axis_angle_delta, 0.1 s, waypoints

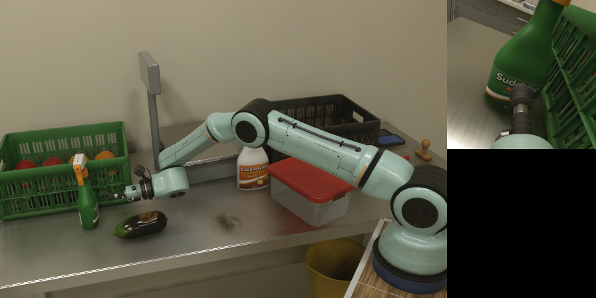R 1078 72 81, 71 70 -9, 61 -55 57, 40. Camera 220 828 777, 46 -76 -45, -86 -51 -2

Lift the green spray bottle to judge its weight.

position: 0.3 0.4 -0.2
